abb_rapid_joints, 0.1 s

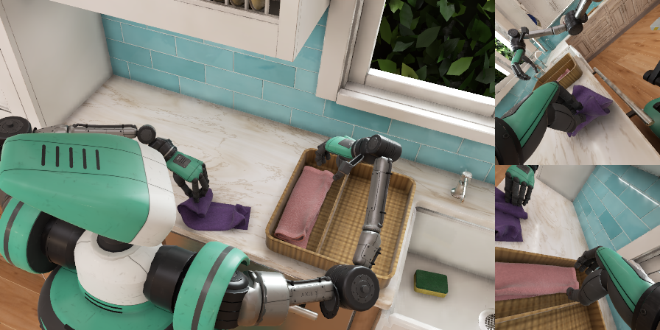R joints 64 53 -26 81 96 -87 -43, 563 -299 1064, 9 14 -99, 48 86 17, 44, tips 15 17 124, 21 77 125, 4 76 126, -12 77 121, -27 78 109. L joints 97 56 -96 116 126 -44 -51, 393 25 974, -2 -26 -97, 6 96 -26, 1, tips 16 -34 125, 22 -51 126, 2 -50 125, -13 -47 122, -28 -48 109. Torso joints 251. Base. Camera -384 -431 2030, 65 25 -72, 39 -92 2
T_ROB_R: MoveAbsJ [63.5,52.5,-26.5,80.6,95.8,-86.7,-43.0], vmax, fine, tool0;
T_ROB_R: g_MoveTo 44.4;
T_ROB_R: Set_thumb [15.0,17.3,124.3];
T_ROB_R: Set_index [20.7,76.8,125.2];
T_ROB_R: Set_middle [4.2,76.5,125.7];
T_ROB_R: Set_ring [-12.4,76.8,121.3];
T_ROB_R: Set_little [-27.4,78.5,109.4];
T_ROB_L: MoveAbsJ [97.1,55.6,-96.3,116.3,125.5,-44.2,-50.8], vmax, fine, tool0;
T_ROB_L: g_MoveTo 1.1;
T_ROB_L: Set_thumb [16.3,-34.5,124.7];
T_ROB_L: Set_index [21.9,-51.4,126.0];
T_ROB_L: Set_middle [1.7,-49.9,124.8];
T_ROB_L: Set_ring [-12.5,-46.8,121.8];
T_ROB_L: Set_little [-28.0,-48.4,109.5];
Set_torso [251.3];
Set_base [0.0,0.0,0.0];

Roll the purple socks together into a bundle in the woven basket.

T_ROB_R: MoveAbsJ [63.5,52.5,-26.4,80.6,95.8,-86.7,-43.1], vmax, fine, tool0;
T_ROB_R: Set_thumb [14.9,16.9,124.2];
T_ROB_R: Set_index [21.0,77.4,125.1];
T_ROB_R: Set_middle [4.5,76.9,125.3];
T_ROB_R: Set_ring [-12.4,76.9,121.3];
T_ROB_R: Set_little [-27.3,78.7,109.3];
T_ROB_L: MoveAbsJ [104.9,48.6,-98.9,115.6,118.5,-47.5,-36.9], vmax, fine, tool0;
T_ROB_L: g_MoveTo 0.0;
T_ROB_L: Set_thumb [21.2,-80.3,98.6];
T_ROB_L: Set_index [17.8,-24.0,111.7];
T_ROB_L: Set_middle [4.7,-39.2,118.9];
T_ROB_L: Set_ring [-12.5,-46.9,121.8];
T_ROB_L: Set_little [-27.9,-48.4,109.5];
